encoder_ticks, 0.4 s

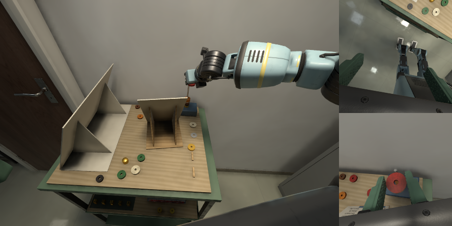R joints 119 40 -110 89 -122 50 65, 680 -237 228, 73 2 -69, 3 -100 0, 35. L joints 151 59 -91 132 -47 102 -103, 260 239 388, 0 0 -100, 0 -100 0, 110. Torso joints 484. Base. Head -12 43. Camera 138 -17 562, 72 -15 -68, -21 -98 0
3397,2498,792,3066,661,2621,2784,35,3762,2723,1010,3545,1511,3206,871,110,484,0,0,2048,1913,2535

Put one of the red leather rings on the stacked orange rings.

3392,2489,794,3044,668,2615,2773,30,3762,2723,1010,3544,1510,3207,871,110,484,0,0,2048,1913,2535
